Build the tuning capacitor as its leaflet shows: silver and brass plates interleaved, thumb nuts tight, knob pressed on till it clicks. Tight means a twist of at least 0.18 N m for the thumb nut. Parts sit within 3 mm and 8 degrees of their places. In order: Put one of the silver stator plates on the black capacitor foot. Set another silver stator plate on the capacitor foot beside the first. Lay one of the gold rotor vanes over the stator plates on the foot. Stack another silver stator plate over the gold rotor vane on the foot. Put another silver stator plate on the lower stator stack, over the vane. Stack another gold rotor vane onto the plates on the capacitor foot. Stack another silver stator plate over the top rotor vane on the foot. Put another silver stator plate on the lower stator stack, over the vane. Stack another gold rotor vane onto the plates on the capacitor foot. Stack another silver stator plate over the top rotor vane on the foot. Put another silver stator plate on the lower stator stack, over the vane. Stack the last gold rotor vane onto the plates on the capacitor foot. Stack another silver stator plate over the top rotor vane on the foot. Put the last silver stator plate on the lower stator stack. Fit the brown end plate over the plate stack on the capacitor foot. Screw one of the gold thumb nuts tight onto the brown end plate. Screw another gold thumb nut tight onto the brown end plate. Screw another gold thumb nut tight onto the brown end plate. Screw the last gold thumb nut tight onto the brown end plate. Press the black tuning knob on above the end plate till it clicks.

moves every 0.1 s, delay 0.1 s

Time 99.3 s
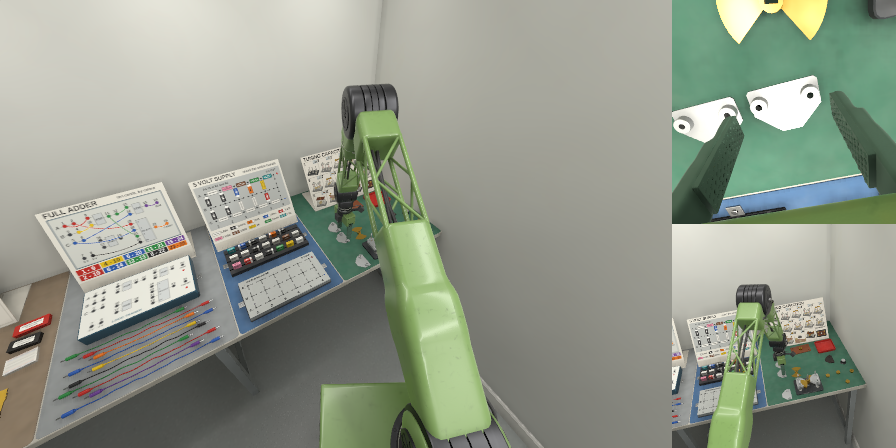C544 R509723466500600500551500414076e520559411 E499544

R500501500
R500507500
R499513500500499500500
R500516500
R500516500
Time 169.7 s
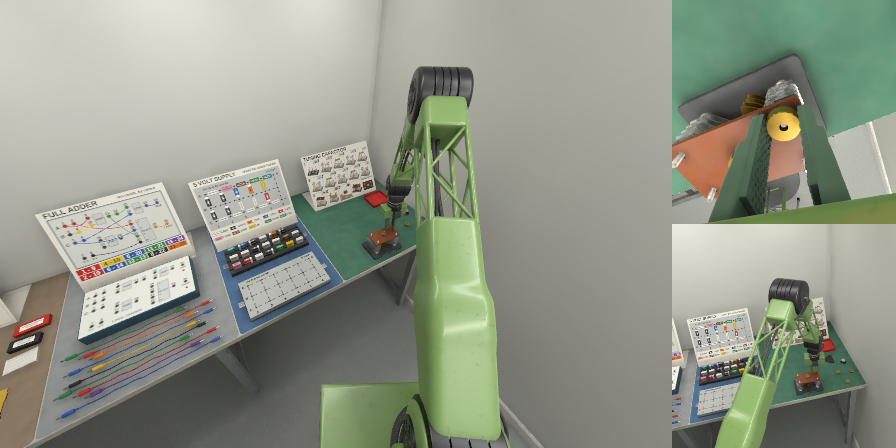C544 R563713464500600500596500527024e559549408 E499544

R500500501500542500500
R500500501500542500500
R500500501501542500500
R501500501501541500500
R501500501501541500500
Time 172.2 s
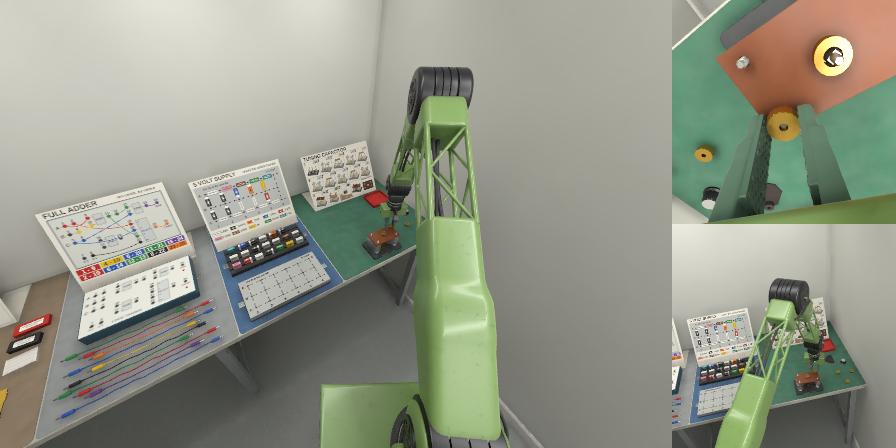C544 R563713465500600500402500479024e559549408 E499544

hold
R501500500500500500510
R501500500500500500507
hold
hold
R499500499500490500500
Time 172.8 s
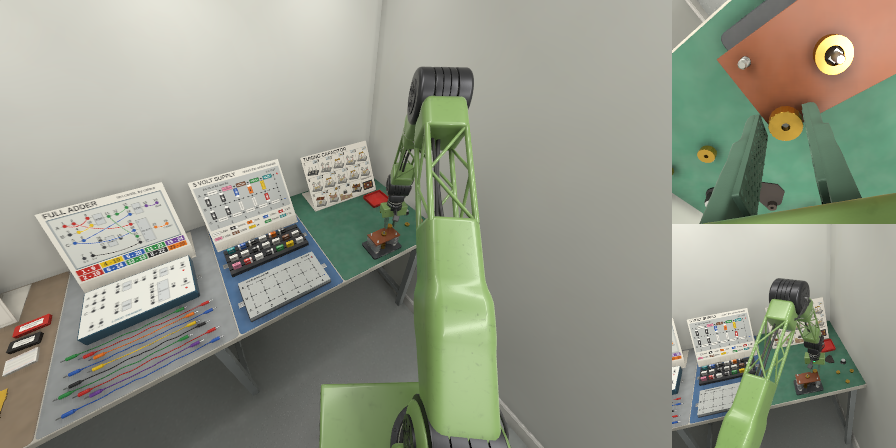C544 R564713465500600500402500480031e559549408 E499544

R499500499500473500500
R500500500500462500500
R500500500500459500500
R500500500500459500500
R500500500500458500500
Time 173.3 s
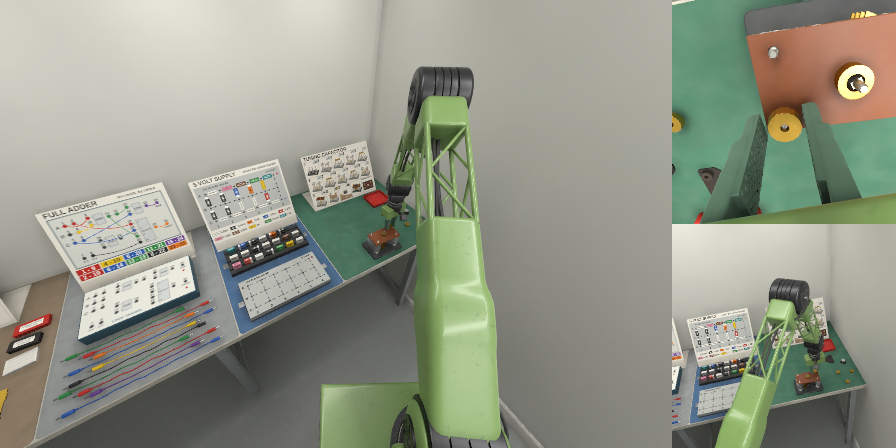C544 R563713464500600500423500436031e559549408 E499544

R500500500500458500500
R500500500500459500500
R500500500500459499500
R500500500500458499500
R500500500500458500500
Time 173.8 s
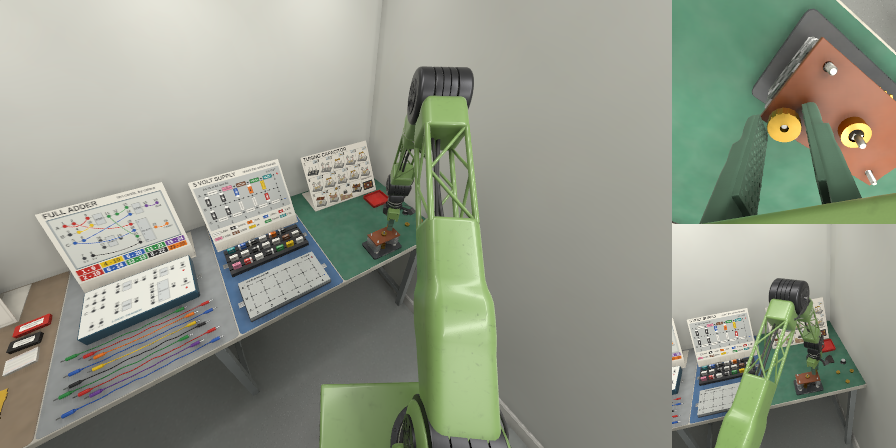C544 R563713465500600500491500400031e559549408 E499544

R500500500500459500500
R500500500500459500500
R500500500500458500500
R501500500500458500500
R500500500500459500500
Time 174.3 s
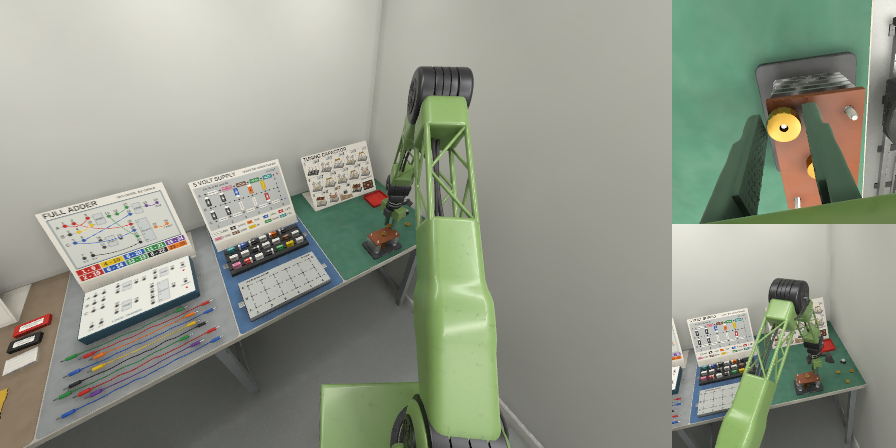C544 R563713464500600500558500419031e559549408 E499544

R499500500500459500500
R500500500500458500500
R500500500500458499500
R500500500500459499500
R500500500500459500500
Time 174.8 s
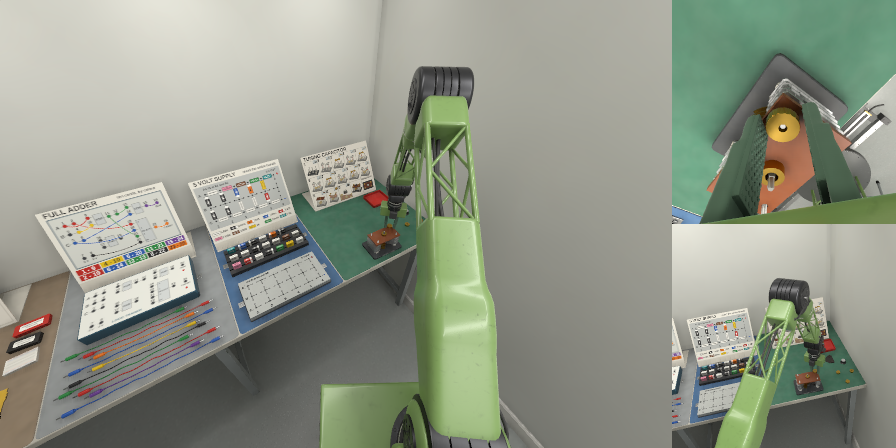C544 R563713464500600500600500492031e559549408 E499544

R501500500500458500500
R500500500500458500500
R499500500500459500500
R500500501500459499500
R500500500500458499500
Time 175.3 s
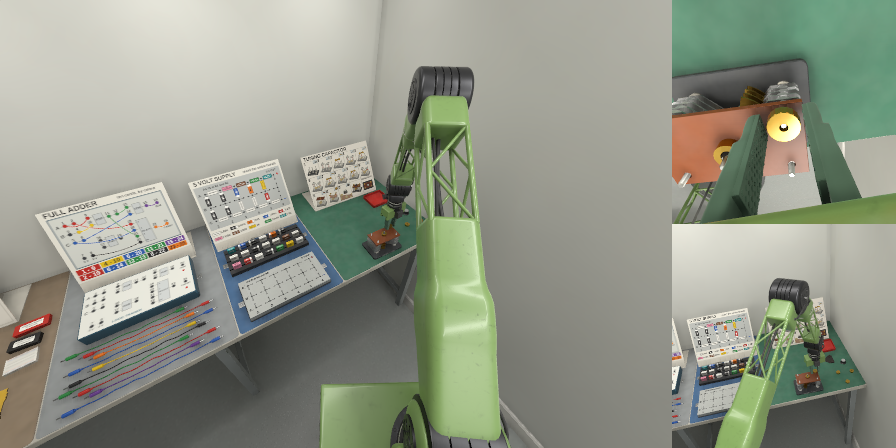C544 R563713464500600500577500564031e559549408 E499544

R500500500500458500500
R500500500500459500500
R500500500500459500500
R500500500500458500500
R500500500500458499500
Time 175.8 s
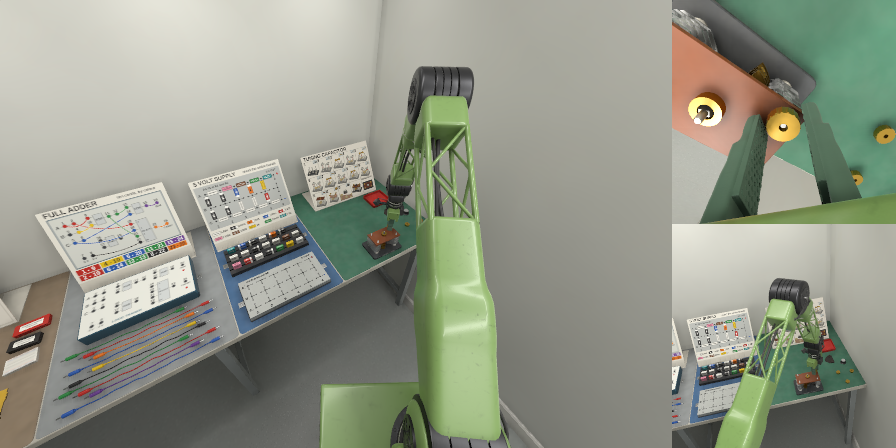C544 R563713464500600500509500600031e559549408 E499544

R500500500500458499500
R500500500500468500500
R501500500500485500500
R500500500
hold
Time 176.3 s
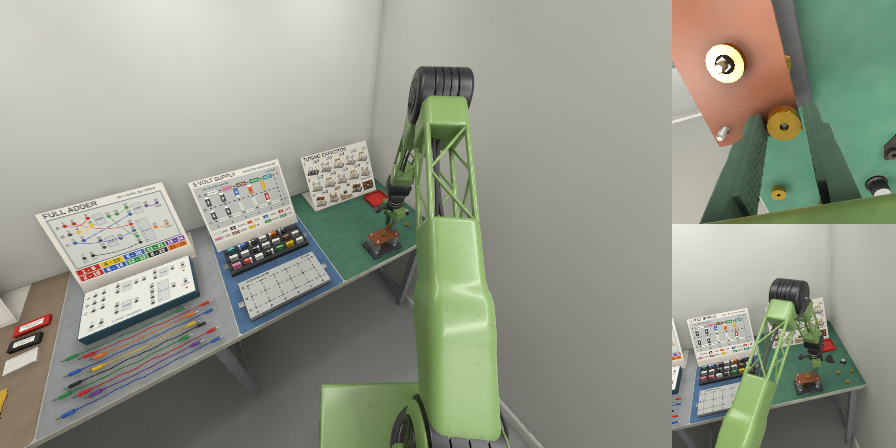C544 R563713465500600500451500587031e559549408 E499544

R500500500500500500489
hold
hold
hold
R500500500500503500500
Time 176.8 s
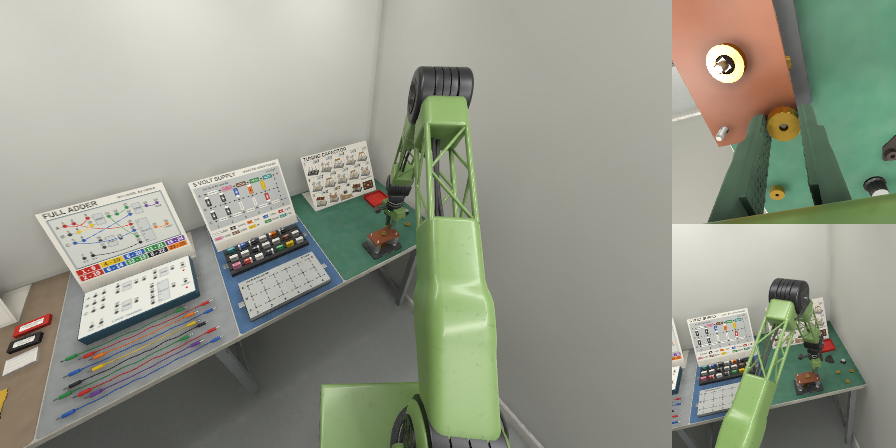C544 R563713465500600500450500587025e559549408 E499544

R500500500500518500494
R500500500500533500500
R500500500500540500500
R500500500500542501500
R500500500500542501500
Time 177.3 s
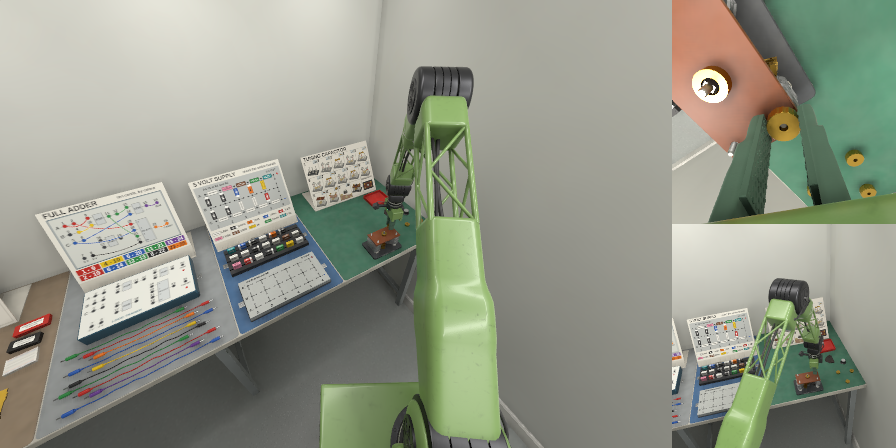C544 R563713465500600500489500599024e559549408 E499544

R500500500500541500500
R500500500500541500500
R500500501500542500500
R500500501500542500500
R500500501500542500500
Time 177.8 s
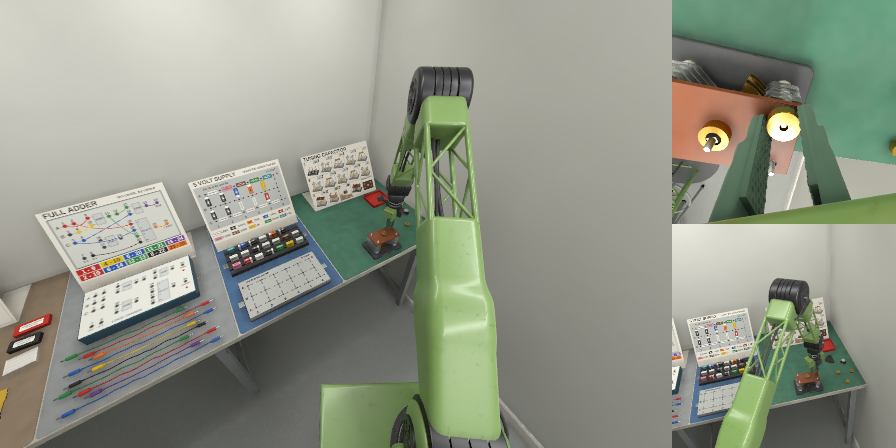C544 R563713464500600500562500578024e559549408 E499544

R500500501500541500500
R500500501500541500500
R500500501500542500500
R500500501501542500500
R500500501501541500500
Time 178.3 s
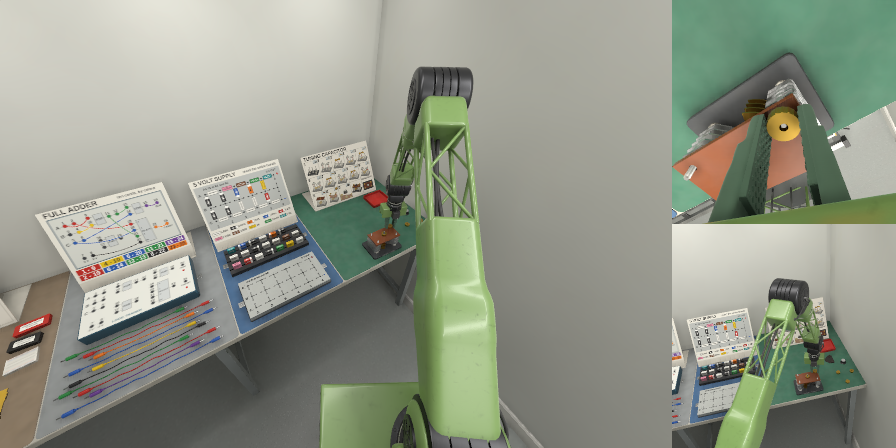C544 R563713464500600500598500519024e559549409 E499544

R500500501501541501500
R500500501501542501500
R501500501500542500500
R501500501500542500500
R501500501500542500500
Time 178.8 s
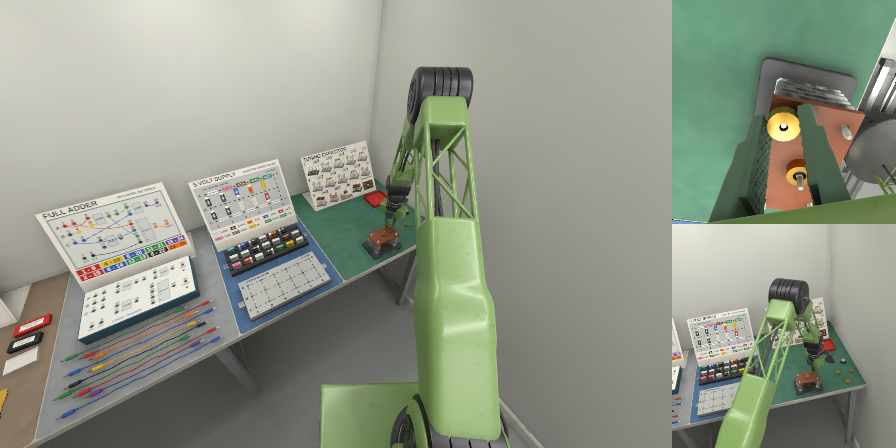C544 R563713464500600500578500438024e559549409 E499544

R501500501501541500500
R501500501501541500500
R501500501500542500500
R501500501501542500500
R501500500501542500500
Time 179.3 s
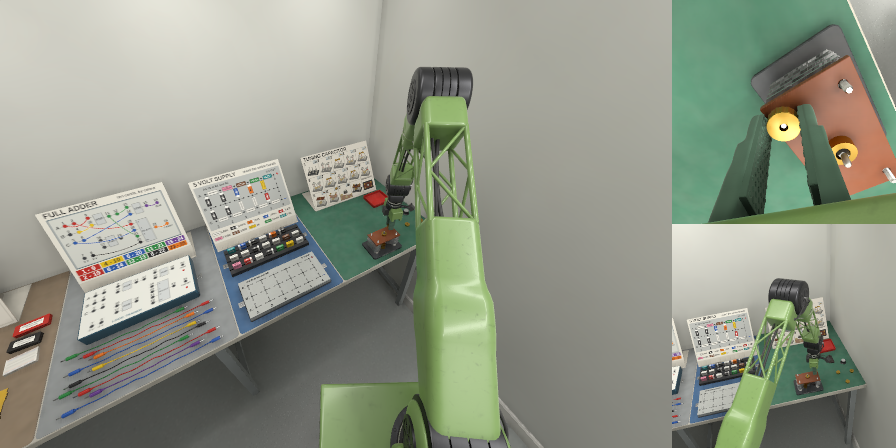C544 R563714464500600500511500401024e559549409 E499544

R501500500501541500500
R501500500501541500500
R501500500501542500500
R501500500500542500500
R501500500500542500500
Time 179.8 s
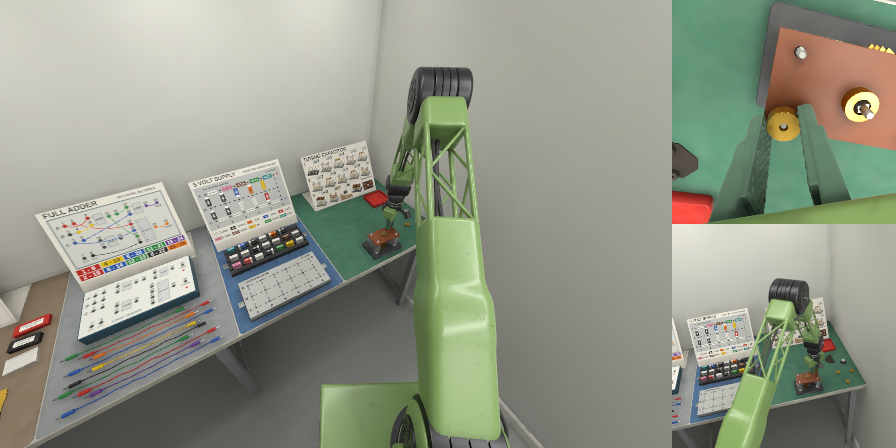C544 R563714465500600500438500422024e559549408 E499544

R501500500500542500500
R501500500500539500500
R501500500500524500500
hold
hold
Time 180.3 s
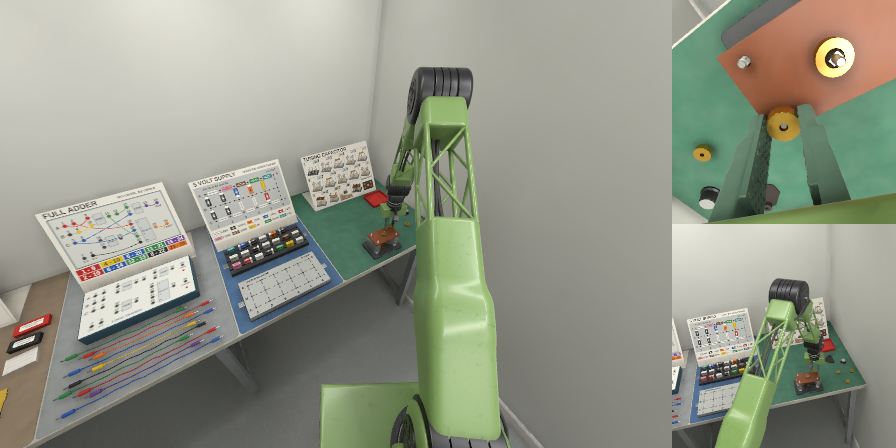C544 R563714465500600500402500478024e559549409 E499544

hold
R500499500500500500510
R500499500500500500507
hold
hold
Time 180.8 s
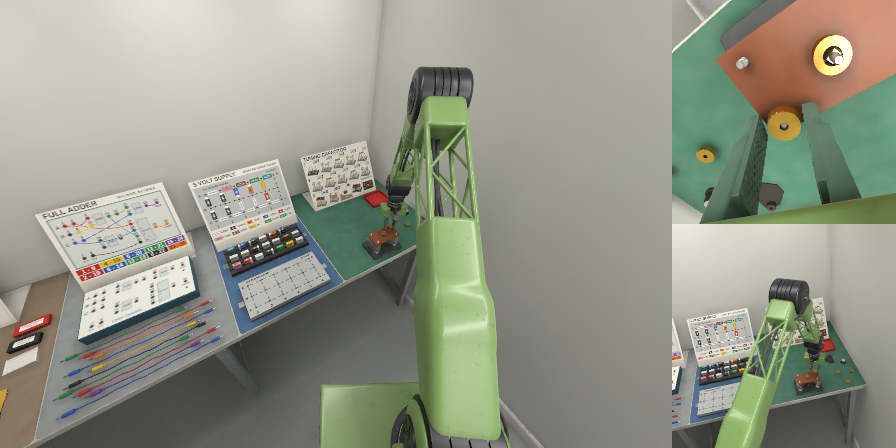C544 R563713465500600500402500480031e559549409 E499544

R500501500500490500500
R500501500500474500500
R500500500500462500500
R500500500500459500500
R500500499500459500500
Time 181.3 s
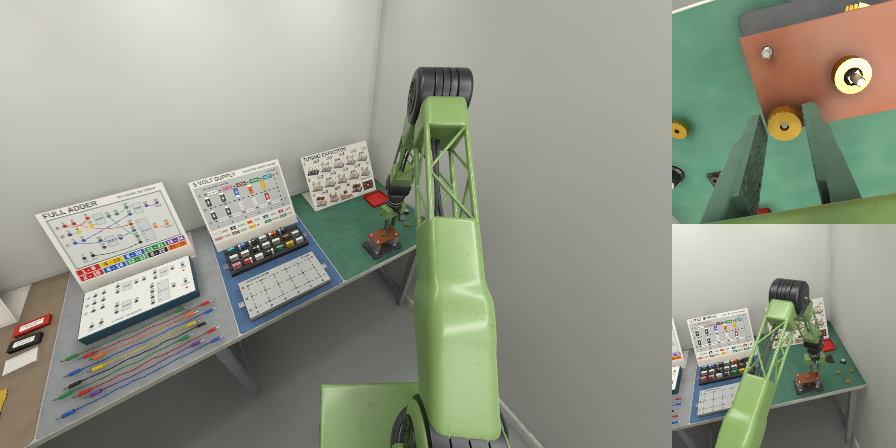C544 R563713465500600500419500442031e559549409 E499544

R500500500500458500500
R500500500500458500500
R500500500500458500500
R500500500500459500500
R500500500500459500500
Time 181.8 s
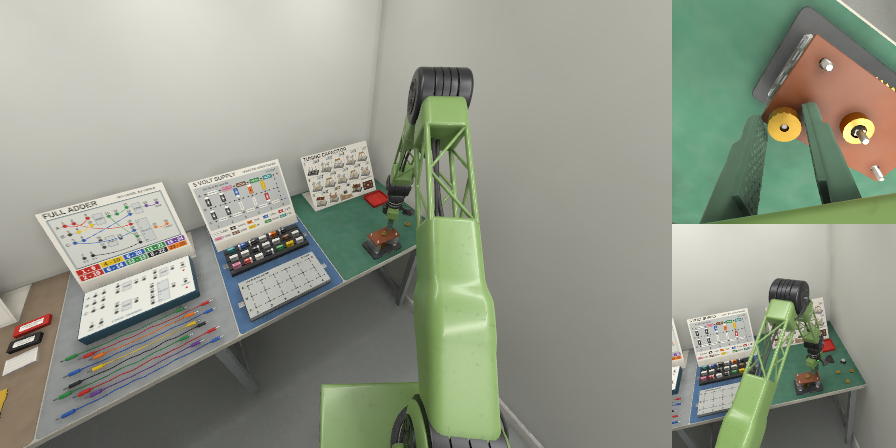C544 R563714465500600500476500403031e559549408 E499544

R500500500500458500500
R500500500500458500500
R500500500500459500500
R500500500500459500500
R500500500500458500500
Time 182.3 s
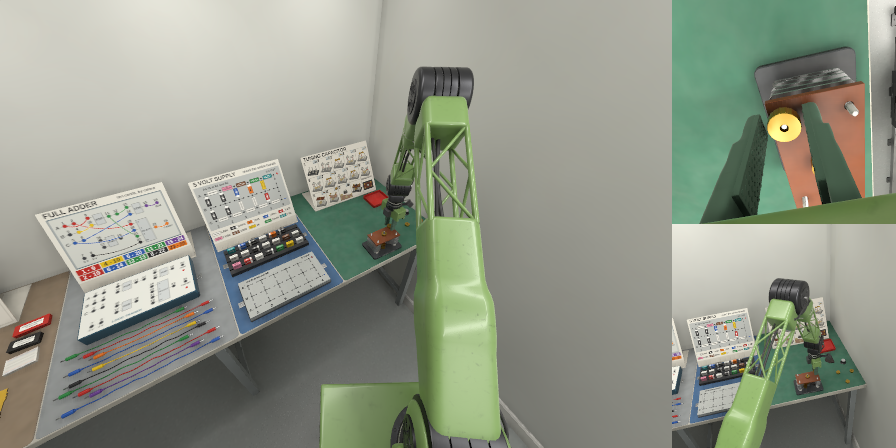C544 R563713465500600500558500419031e559549408 E499544

R500500500500458499500
R500500500500459499500
R500500500500459500500
R500500500500458500500
R500500500500458500500
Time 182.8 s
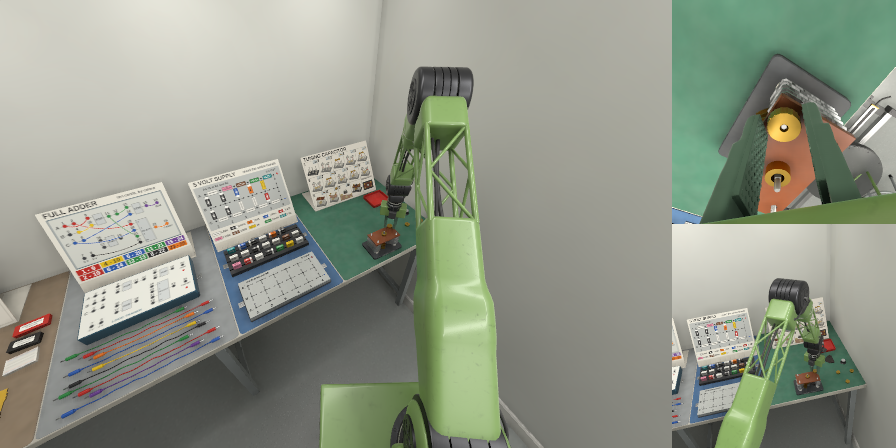C544 R563713465500600500597500476031e559549408 E499544

R500500500500459500500
R501500500500459500500
R500500500500458500500
R499500500500458499500
R500500500500458499500
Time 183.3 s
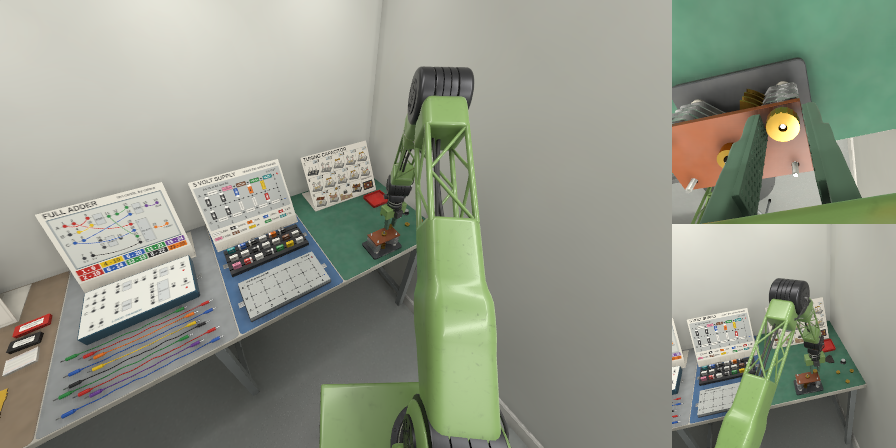C544 R563713465500600500581500558031e559549408 E499544

R500500500500459500500
R500500500500459500500
R500500500500458500500
R500500500500458500500
R500500500500459500500
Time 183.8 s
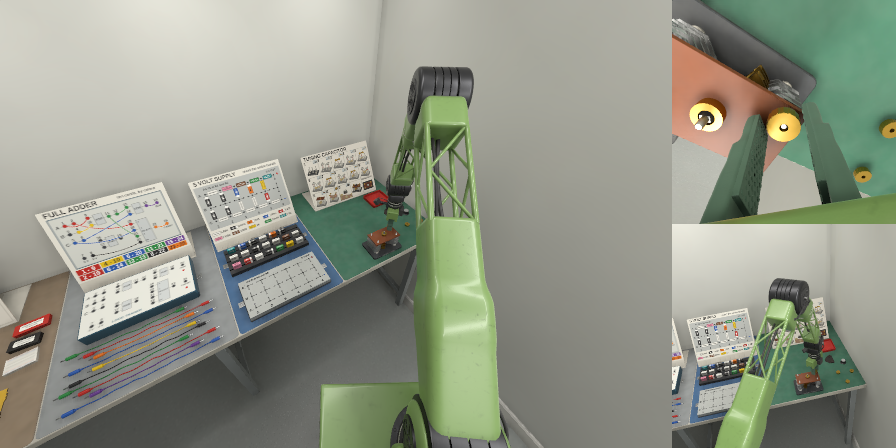C544 R563713465500600500516500599031e559549408 E499544

R500500500500459499500
R500500500500458499500
R500500500500468500500
R500500500500485500500
R500500500500496500500
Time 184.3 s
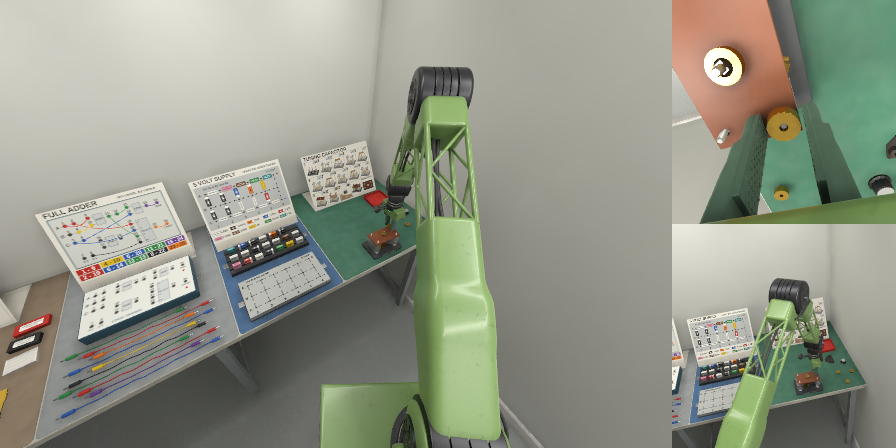C544 R563713465500600500453500588031e559549408 E499544

hold
hold
R500500500500500500489
hold
hold
